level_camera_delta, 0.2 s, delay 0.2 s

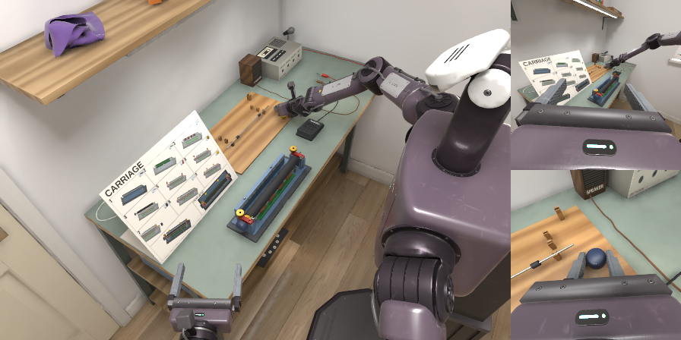R 57 1009 1269, -38 57 73, 89 0 46, 38. L -134 698 346, 4 10 99, 100 -1 -4, 110. Base. Camera 1032, -4 75 67, 100 5 0

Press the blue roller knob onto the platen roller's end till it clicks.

R500494500500500500462 L501507508499499500460 B500500500
